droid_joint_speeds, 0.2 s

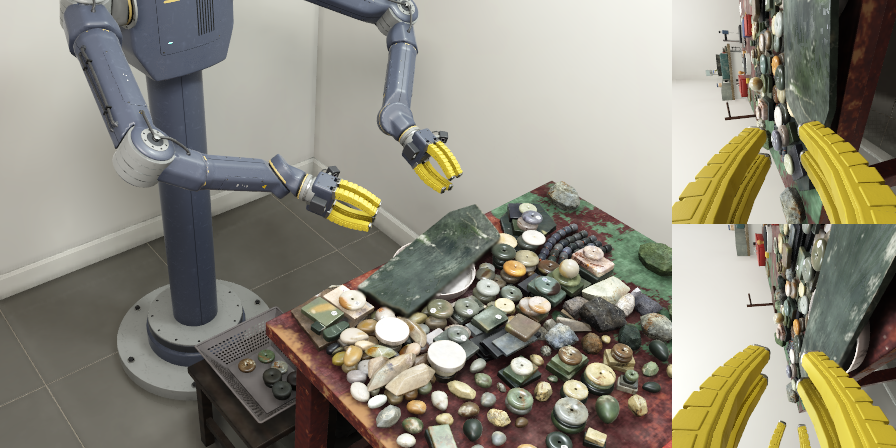R joints 70 19 -110 95 -8 -61 -136, 697 73 915, 84 50 -23, -26 0 -96, 29. L joints 52 59 -90 102 -13 -50 39, 681 376 869, 94 -5 -34, -34 -11 -93, 29. Camera 1633 -980 1963, -56 56 -61, 68 73 5

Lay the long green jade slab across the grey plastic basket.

[-0.15, -0.04, 0.06, -0.01, 0.71, -0.69, -0.23, 0.74, -0.07, 0.00, -0.10, -0.07, -0.50, 0.31, -0.13, 0.74]
